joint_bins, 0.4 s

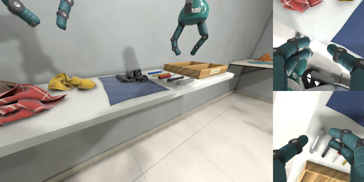R joints 99 78 -64 95 99 -97 0, 519 -312 159, -1 -1 -100, 76 65 -1, 36, tips 0 -27 146, 12 26 147, -12 26 147. L joints 130 59 -86 101 -65 88 19, 468 97 225, 0 -1 -100, 64 -77 1, 30, tips 0 24 146, 12 -23 146, -12 -23 146. Torso joints 423. Base. Head -15 25. Camera 191 -24 168, 87 -23 -42, -26 -97 0

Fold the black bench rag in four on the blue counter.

133 114 127 117 125 126 146 80 128 127 128 128 129 128 128 130 128 128 128 128 128 128 128 128 61 128 128 128 128 128 128 128 128 128 128 128 128 128 128 128
